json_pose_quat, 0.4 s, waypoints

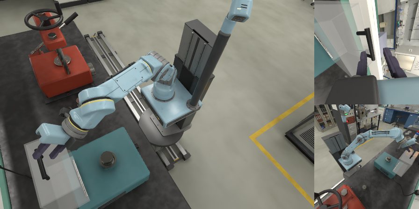R 708 325 402, 82 14 -55, 56 -1 83, 36. Base. Camera 595 599 923, -36 -44 -82, -84 53 9
{"arm": {"position": [0.708, 0.325, 0.402], "rotation": [0.288, 0.602, 0.642, 0.377], "gripper": 0.036}, "base": [0.000, 0.000, 0.000]}

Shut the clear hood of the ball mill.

{"arm": {"position": [0.732, 0.330, 0.386], "rotation": [0.287, 0.602, 0.642, 0.377], "gripper": 0.024}}
